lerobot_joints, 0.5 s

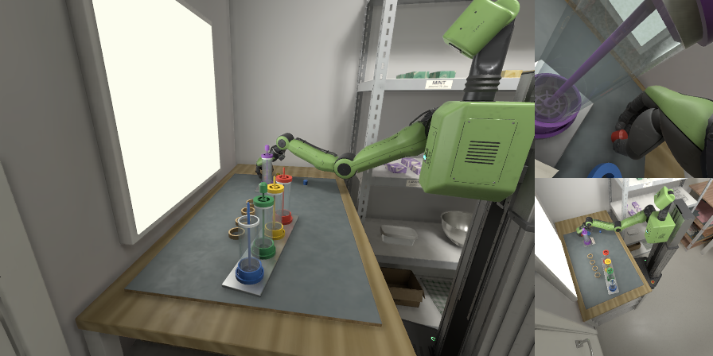R joints 53 9 59 -72 -19, 737 -275 29, 4 -29 -96, 99 14 0, 14, tips 15 31 124, 23 59 125, 7 60 126, -10 40 63. Torso joints 599. Base. Camera 300 786 412, 35 -88 -32, -93 -37 0
{"j1.pos": 52.7, "j2.pos": 8.7, "j3.pos": 58.8, "j4.pos": -72.0, "j5.pos": -19.0, "grip.pos": 14, "thumb_x.pos": 15.5, "thumb_y.pos": 30.7, "thumb_z.pos": 124.2, "index_x.pos": 23.5, "index_y.pos": 59.1, "index_z.pos": 125.4, "middle_x.pos": 6.6, "middle_y.pos": 60.1, "middle_z.pos": 125.6, "ring_x.pos": -9.7, "ring_y.pos": 40.2, "ring_z.pos": 63.3, "t1.pos": 599.3, "forward.pos": 0.0, "left.pos": 0.0, "turn_left.pos": 0.0}

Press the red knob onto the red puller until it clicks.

{"j1.pos": 57.6, "j2.pos": 8.7, "j3.pos": 62.4, "j4.pos": -80.4, "j5.pos": -19.9, "grip.pos": 0, "thumb_x.pos": 15.4, "thumb_y.pos": 41.8, "thumb_z.pos": 121.2, "index_x.pos": 22.6, "index_y.pos": 54.0, "index_z.pos": 123.4, "middle_x.pos": 5.6, "middle_y.pos": 53.6, "middle_z.pos": 122.6, "ring_x.pos": -9.7, "ring_y.pos": 40.2, "ring_z.pos": 58.6, "t1.pos": 599.3, "forward.pos": 0.0, "left.pos": 0.0, "turn_left.pos": 0.0}
